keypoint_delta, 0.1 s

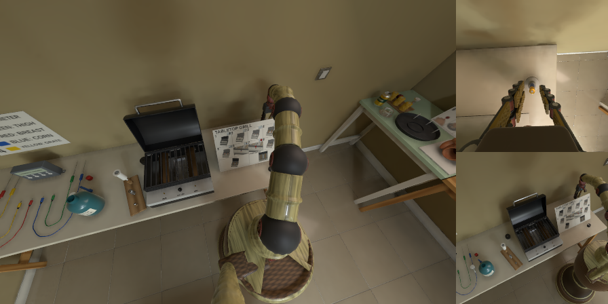R 294 884 825, 0 100 -1, 97 0 24, 36. Base. Camera 949, 0 85 53, 100 0 0

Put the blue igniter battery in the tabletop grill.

R500500500535500509465500492 B500500500
